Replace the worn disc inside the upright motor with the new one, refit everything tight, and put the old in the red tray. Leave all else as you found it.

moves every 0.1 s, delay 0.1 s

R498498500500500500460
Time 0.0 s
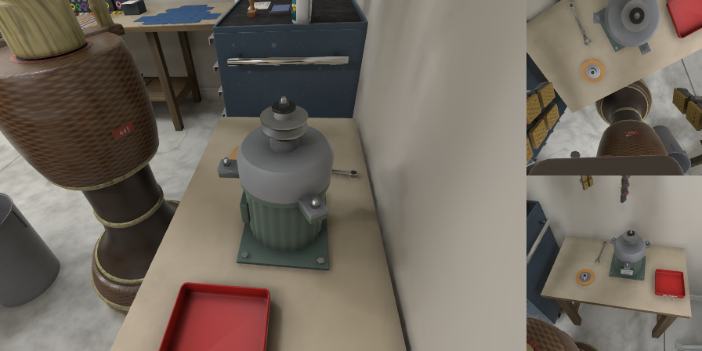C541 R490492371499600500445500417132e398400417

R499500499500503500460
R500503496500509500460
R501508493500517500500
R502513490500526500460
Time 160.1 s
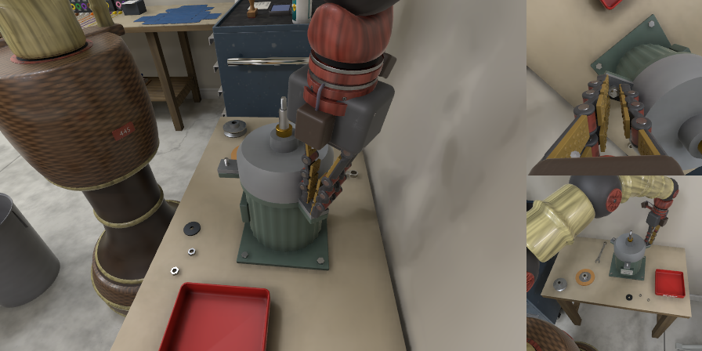C541 R513573322495599513420488559012e441458372

R499498500498444493500
R499498500498463495500
R499498499499484498500
hold
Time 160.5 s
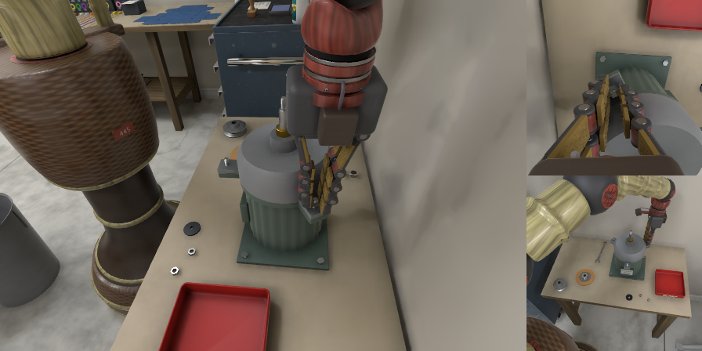C541 R513573322497600508400497500012e441455374

hold
R499498500500500500500
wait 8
R499498500500500500510
R499498500500501500508
hold
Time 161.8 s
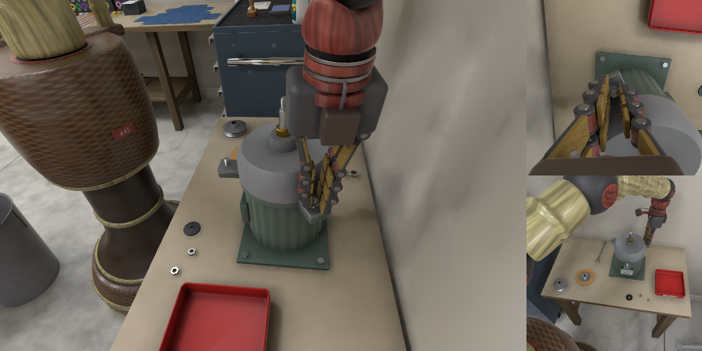C541 R513573322496600508400496499012e441455375

hold
R499499500
R499499500500500499500
R499496500500512500500
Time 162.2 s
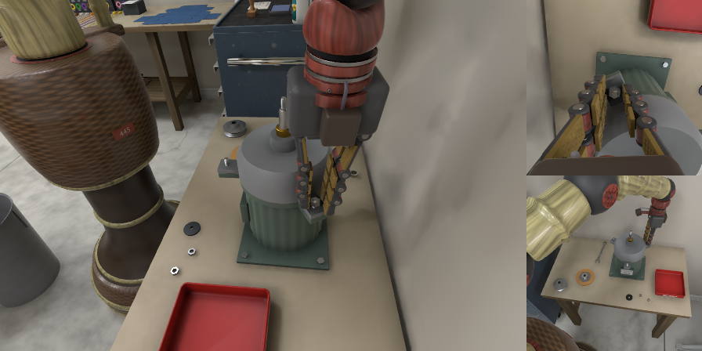C541 R513573322496600508400496499020e441455374

R498492500499534502500
R499491500498551504500
R499495499498557505500
R499498499499558504500
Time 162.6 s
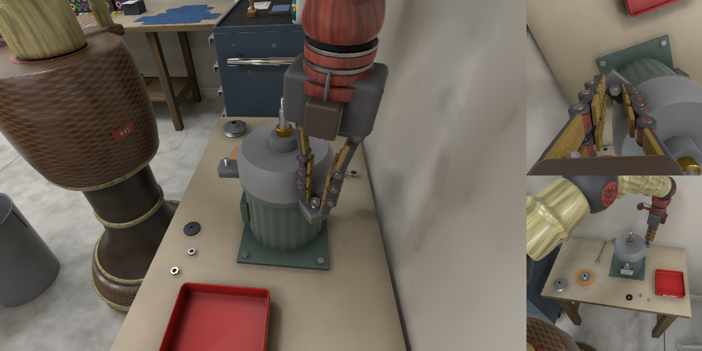C541 R513571321497600508413493549020e440454375

R499499499499558504500
R499498500498558504500
R498498502498558505500
R498500503498558504500
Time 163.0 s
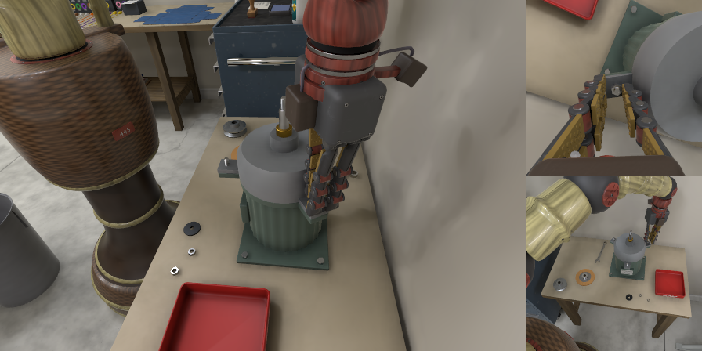C541 R513571321497600508479491597020e440454374

R498504502498558504500
R498505501499545503490
R499502500499523502500
hold
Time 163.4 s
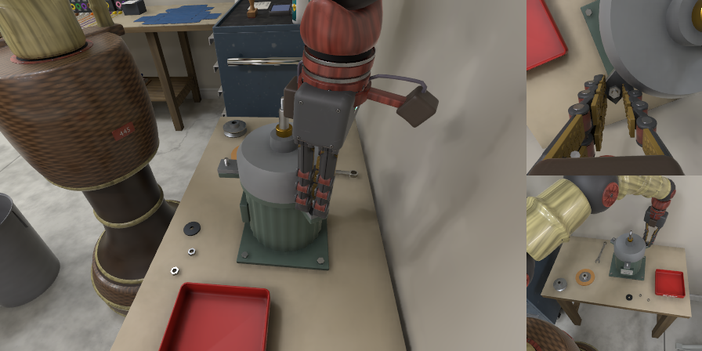C541 R513573322497600508548494588020e441455374

hold
hold
hold
hold
hold
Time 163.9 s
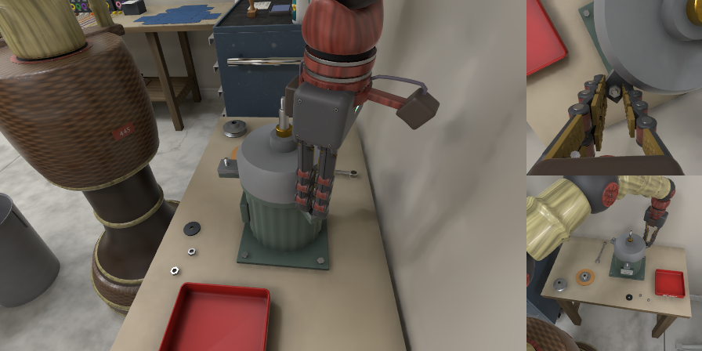C541 R513573322497600508549495587020e441455374

hold
R498498500
R498498500500500500496
hold
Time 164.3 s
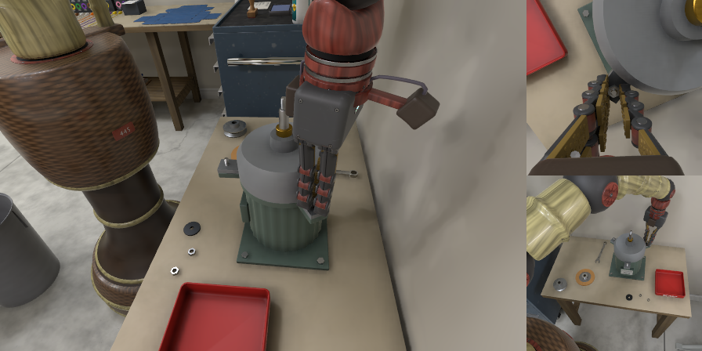C541 R513573322497600508549495587012e441455374

hold
hold
R498498500502490499500
R498498499506473499500
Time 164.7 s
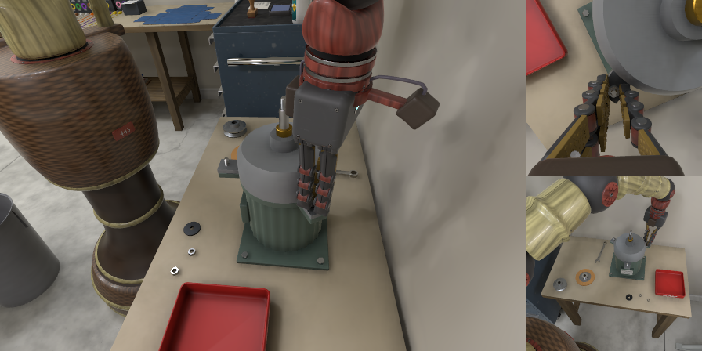C541 R513573322497600508549495587012e441455374

R498498499507459498500
R498498499505454496500
R498498499503453494500
R498498499503454494500
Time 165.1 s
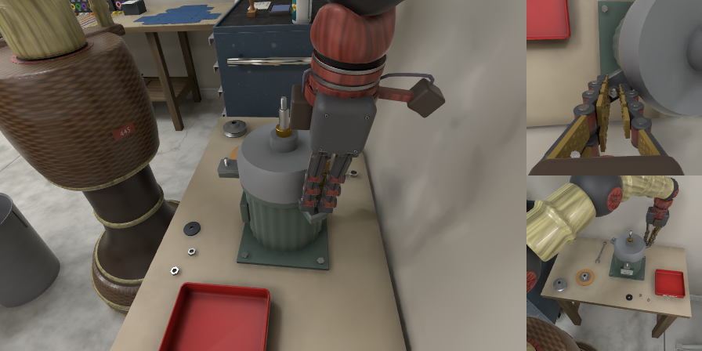C541 R513573322494599513493487599012e442458372

R498498499501454494500
R499498500498453493500
R498497500496463494500
R499495500497481496500
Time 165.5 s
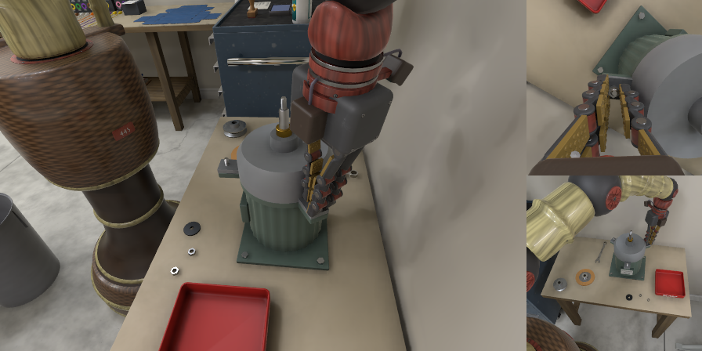C541 R513573322495599511439488578012e441456373

hold
hold
R499498499
R499498500500500500500
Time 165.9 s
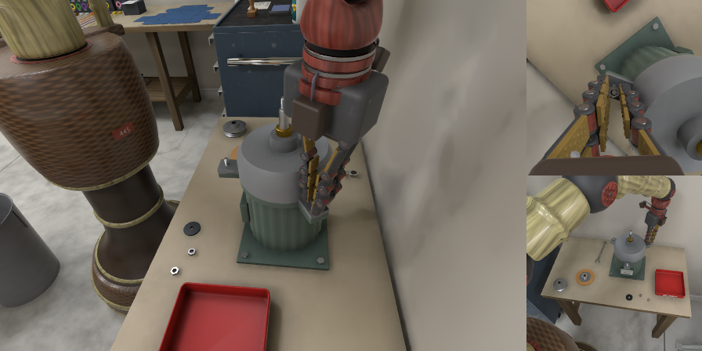C541 R513572322497600508426492567012e440454374

hold
hold
R499491498
R500485496
R499482491500496499500
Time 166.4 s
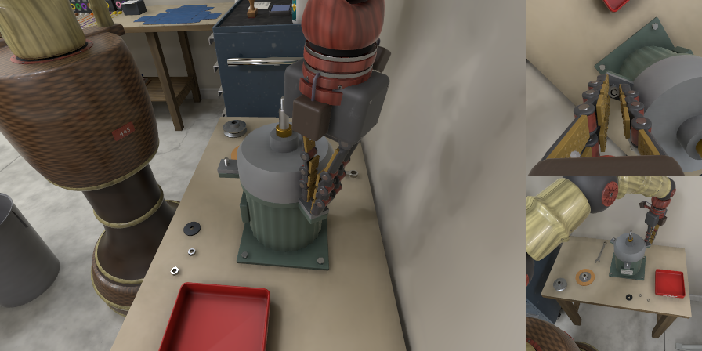C541 R513571322496600508426492567012e440454374

R495484489500491499500
R485488491500483499500
R477488494500475498500
R469487497500467497500
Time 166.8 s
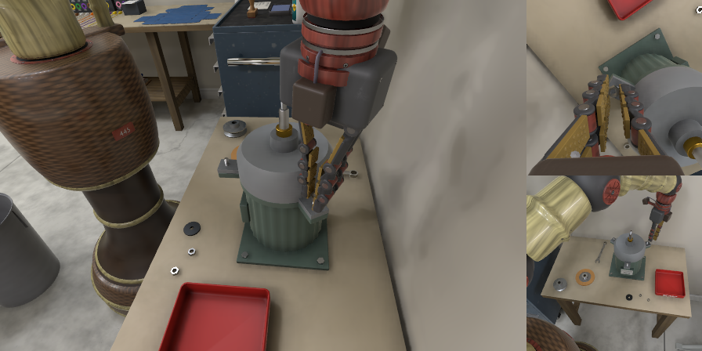C541 R511565318497600508418493557012e438451374

R464487497500462497500
R463492496500461498500
R465499496500461498500
R468511496500460499500
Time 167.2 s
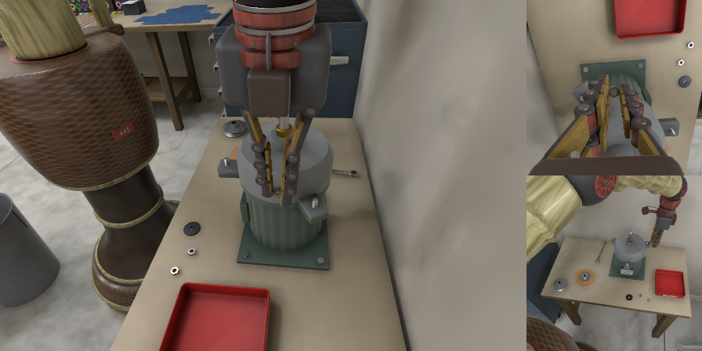C541 R497561316498600506400498509012e429441375

R471519496500460498500
R472524497500460498500
R472523497499460498500
R471524498499460498500
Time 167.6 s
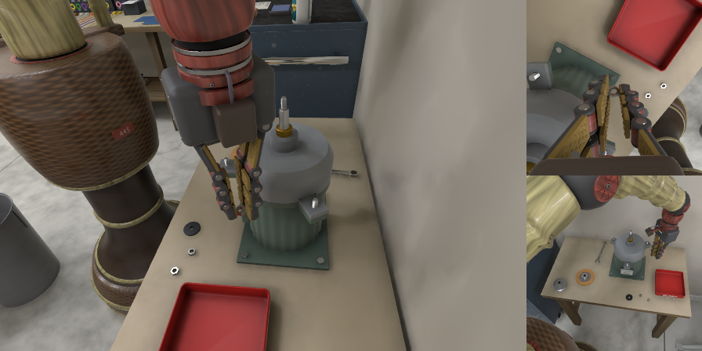C541 R485568314498600505412501453012e424440373

R471524498499460498500
R471524497499460498500
R472524497499459499500
R472524497499459499500
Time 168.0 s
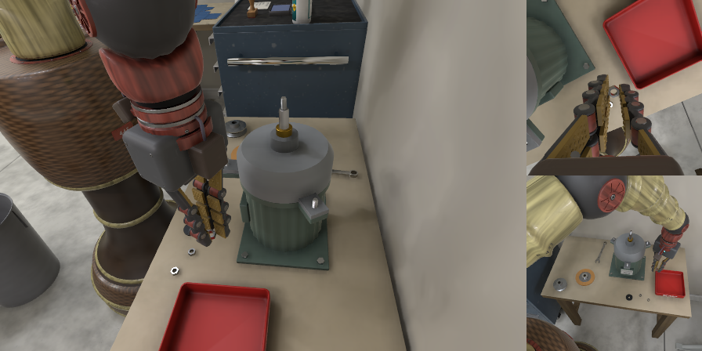C541 R473579313499600504452503413012e420441371

R472524497499460499500
R472524498499460499500
R471523498499460499500
R471524498498460499500
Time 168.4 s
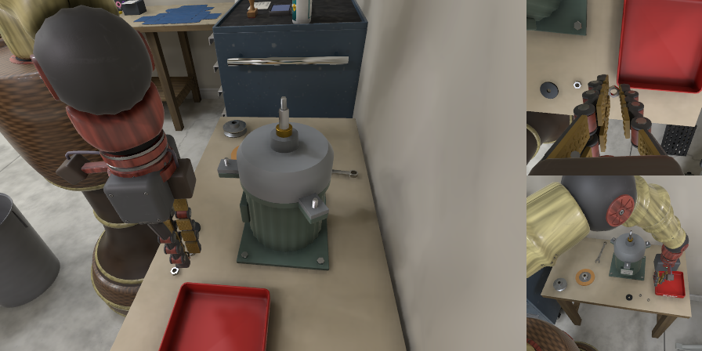C541 R461590312499600503508503400012e417444367

R472524497498460499500
R474524498499462500500
R477524498499467500500
R483527500499476500500
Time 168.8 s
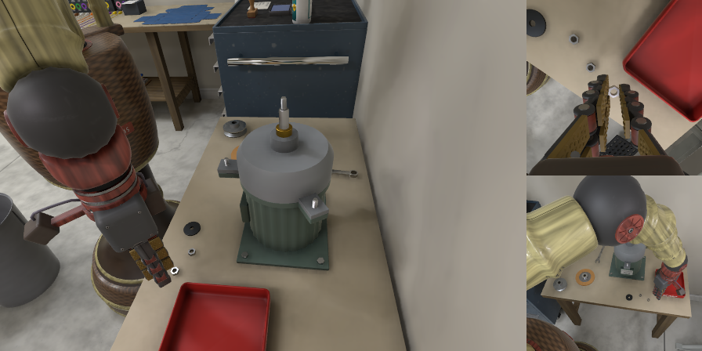C541 R450601310500600501560501420012e413448363

R489528500499485500500
R495522500499492500500
R499513501
R500504501
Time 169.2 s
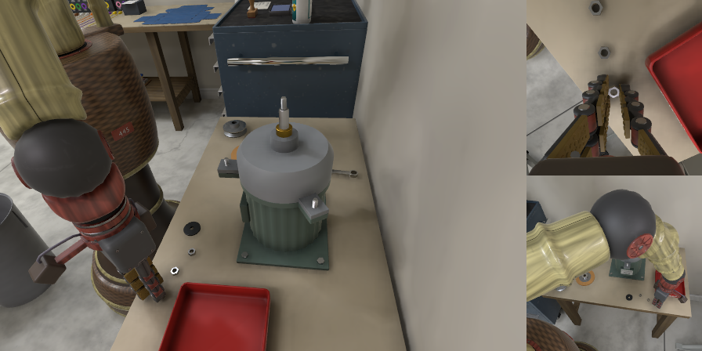C541 R445613310500600500579500438012e413456359

hold
hold
R500499501500500500500
hold
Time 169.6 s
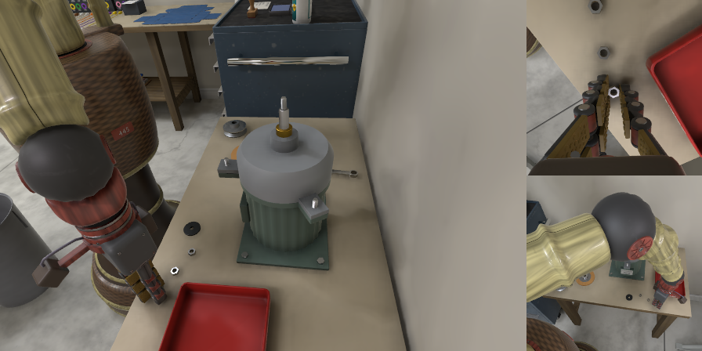C541 R445613310500600500579500439012e413457359

hold
hold
R500498501500500500500
hold
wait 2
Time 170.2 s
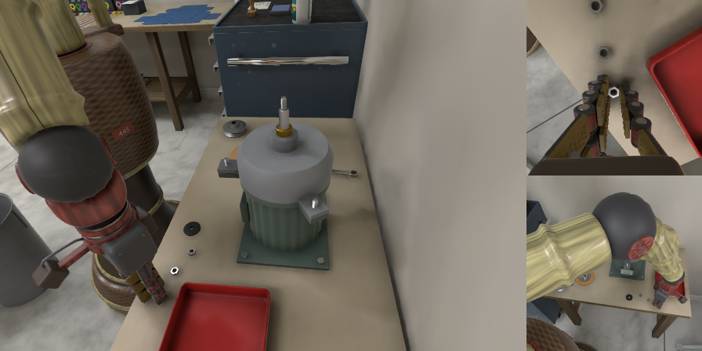C541 R445613309500600500579500439012e413456359

R499498502500500500510
R499498501500500500508
hold
R500498501
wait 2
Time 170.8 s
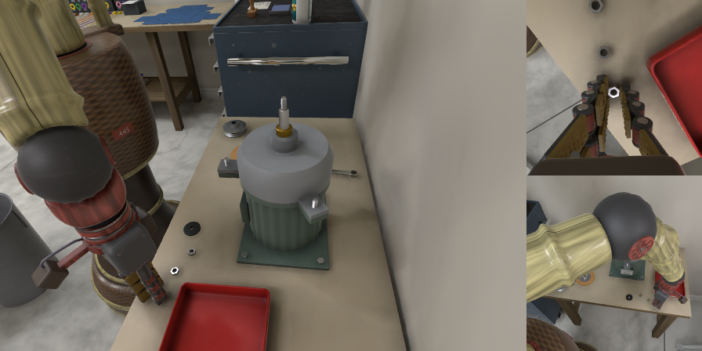C541 R445613309500600500579500439016e413456359

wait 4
R500498502500501500500
hold
R501498502
hold
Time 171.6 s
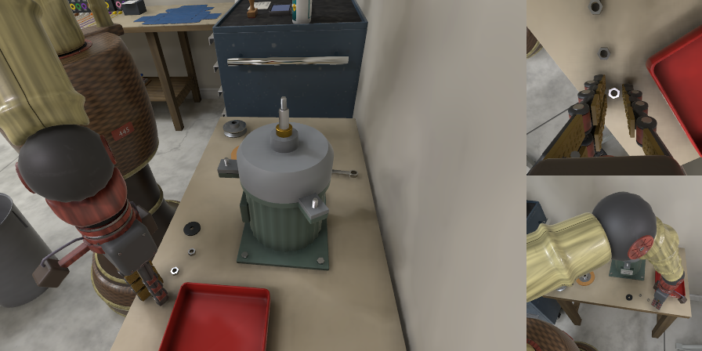C541 R445613310500600500579500439020e413456359

hold
R499497501
R499490502499501500500
R499480502499503500497
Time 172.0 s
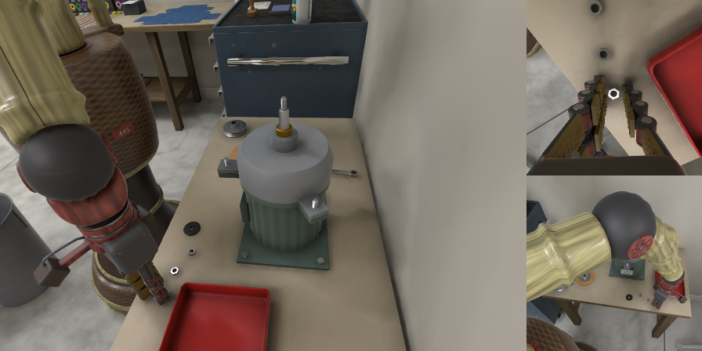C541 R445613310500600500579500438020e413456359

R500464502500510500500
R500449501500519500500
R500438501500526500500
R499433501500529501500
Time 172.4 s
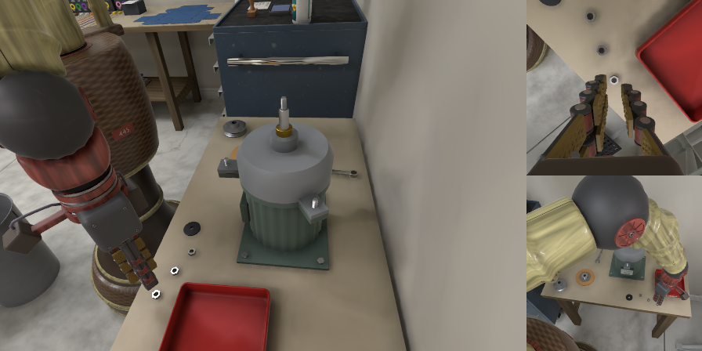C541 R445597310500600499566499425017e410446364

R500431501500530501500
R500431501500531501500
R500431501500531500500
R500431501500531500500
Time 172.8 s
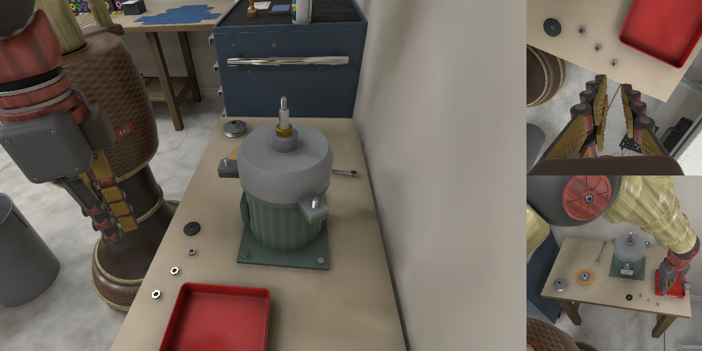C541 R445569310499600498528498404017e404429374

R502432504500532500500
R507435507500533500500
R518446515499534500500
R529460524499535500500
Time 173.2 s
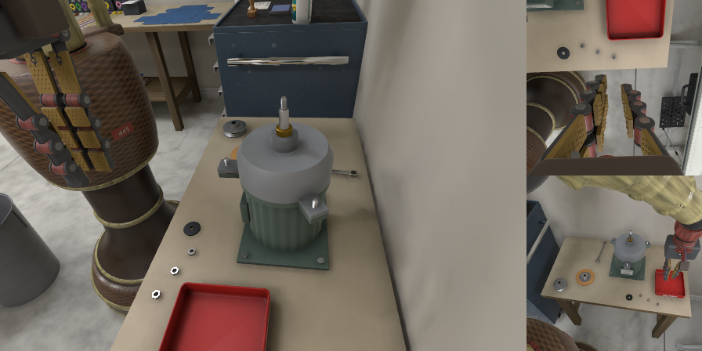C541 R447542312499600497482497402017e398416385

R541477534500534500500
R549488539500533500500
R552497542499532500500
R553498542499531499500
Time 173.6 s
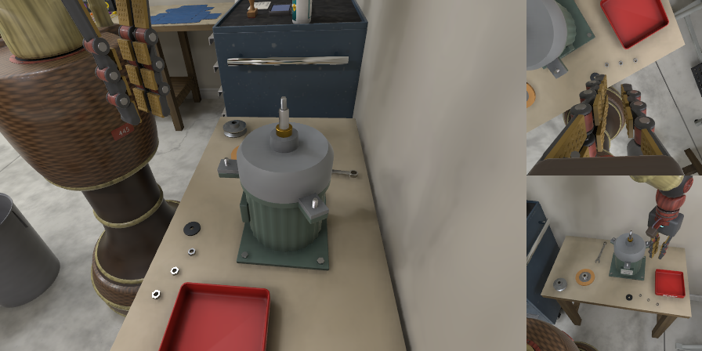C541 R465534325497600496438495422017e402413393

R552498542499531498500
R551498542499531498500
R551498542499530498500
R552498541499530498500
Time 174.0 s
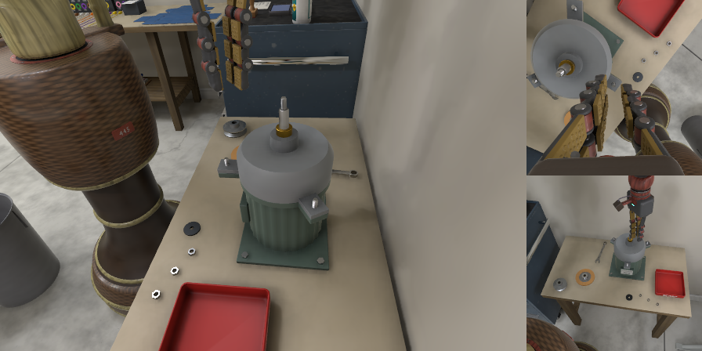C541 R487534343495600495410494456017e412415399

R552500541499531497500
R551503540499532497500
R545511535498533497500
R537523529498534498500
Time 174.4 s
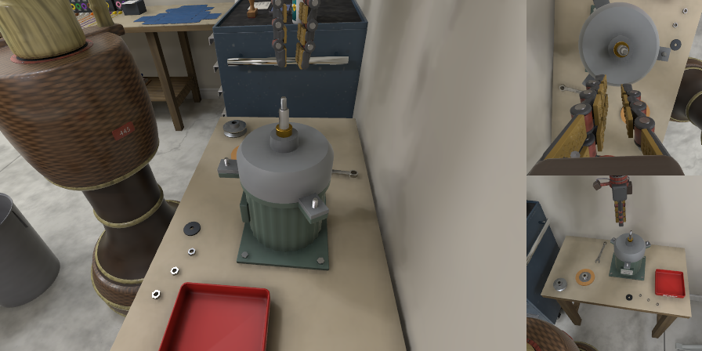C541 R509535359495600494400495500017e425420404

R524541519499534497500
R513553510499532497500
R503556503499525497500
R499550500499517498500
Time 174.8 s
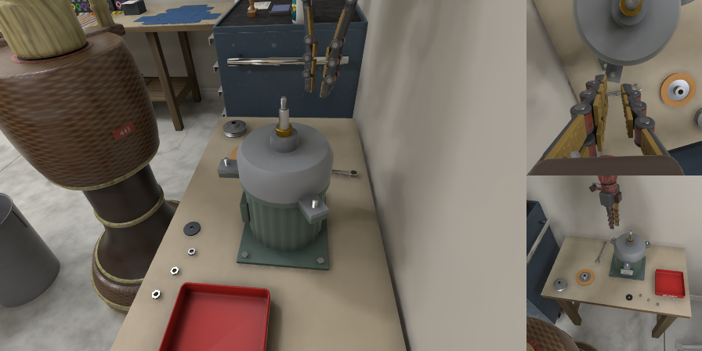C541 R519556367494600493412498548017e439432405

R497538499499509498500
R497526499499504499500
R498511499
R498503499
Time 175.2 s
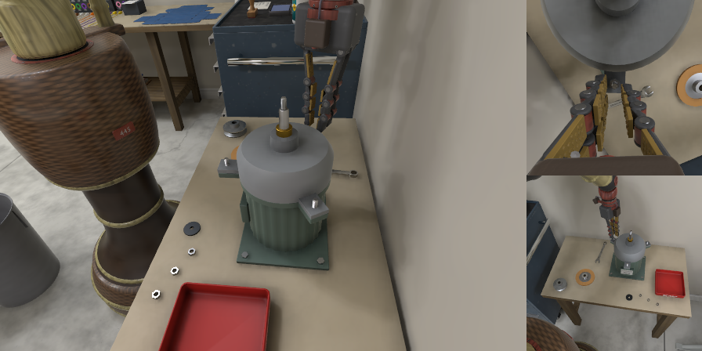C541 R519569367494600493417499556017e442438403

hold
hold
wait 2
R498498499
R498498498
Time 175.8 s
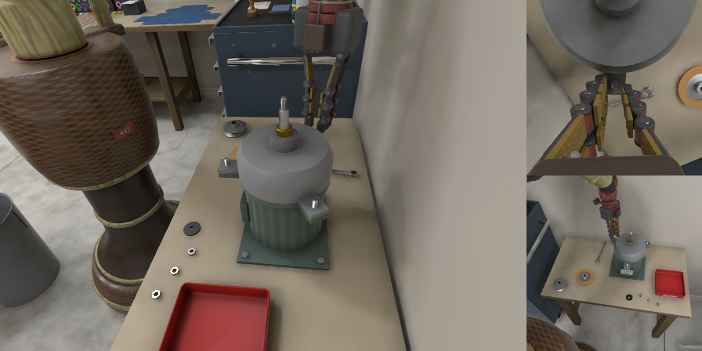C541 R519569367494600493417499555017e442438403

hold
hold
hold
R498503500
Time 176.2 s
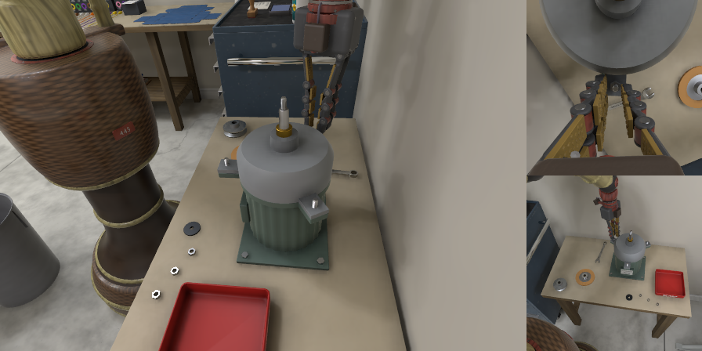C541 R519569366494600493417499555017e442438403

R497507499
R497508499
R499506499
R499505500
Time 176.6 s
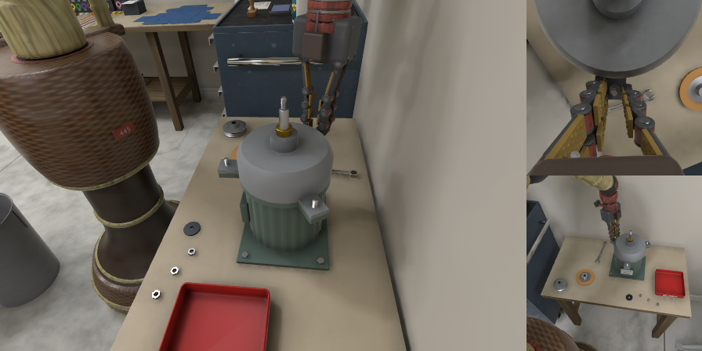C541 R519572366494600493417499555017e443440403

R499505500
hold
R498500500
hold
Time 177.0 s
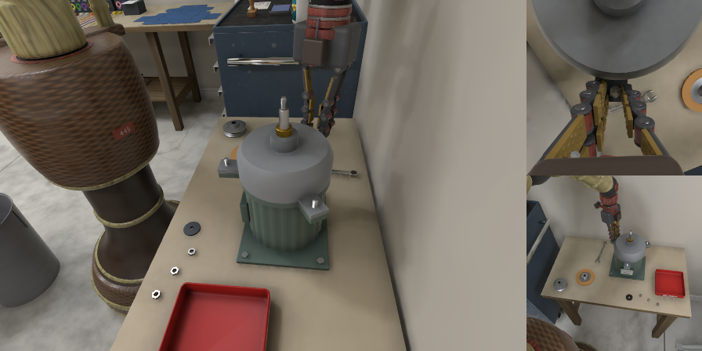C541 R519574366495600493417500555017e444441402

hold
R498500500501500500491
hold
R498500500500500500500
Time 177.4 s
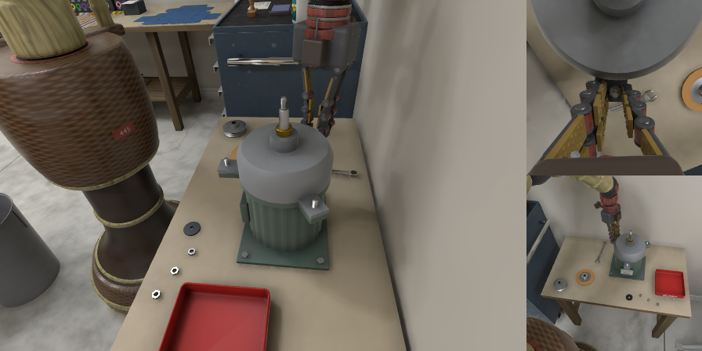C541 R519574366495600493417499555017e444441402

hold
hold
hold
hold
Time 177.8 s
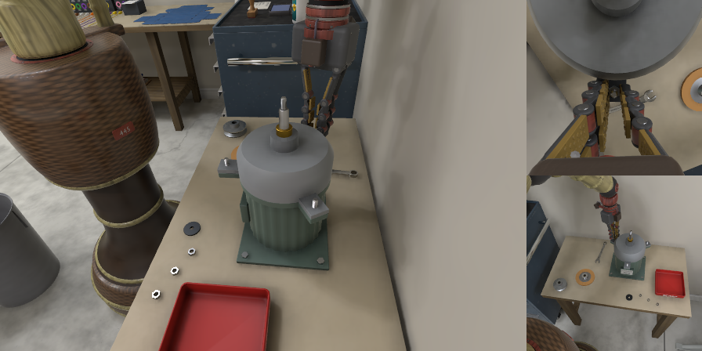C541 R518574366495600493417500556013e443441402

hold
hold
R499499499500500500490
R499499499501488501500
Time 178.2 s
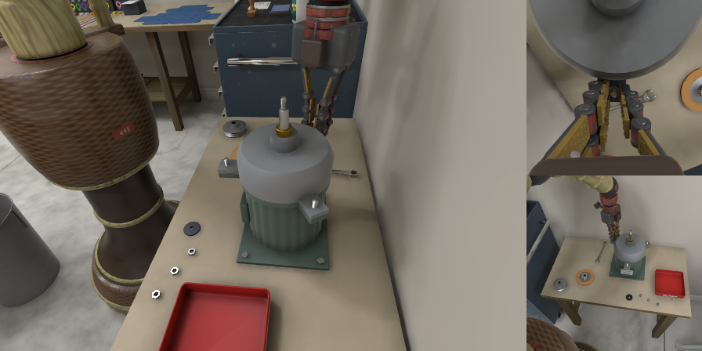C541 R518574366495600493417500555011e444441402

R499499499501467502500
R499499499501451505500
R500499500500445507500
R500499500500444508500
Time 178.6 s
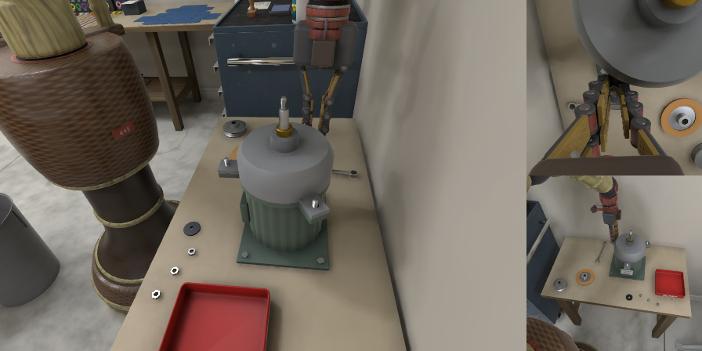C541 R518574366494600492401495509011e444441402

R500499500500444509500
R500499500501443508500
R499499500503443508500
R499499500503444507504
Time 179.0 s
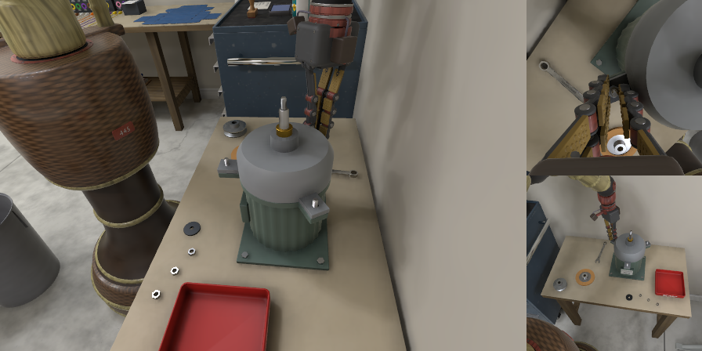C541 R518574366492599489425487435010e445441403

R499499500503444507500
R499499500505444506500
R499499499507444505500
R499499499507444504500
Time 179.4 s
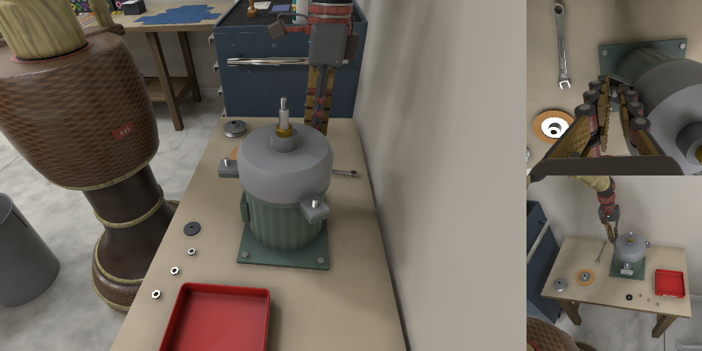C541 R519574366492599489495489401011e445440404

R498499499506444503500
R498499500504456503510
R499499500502478502509
R498498500501494501500
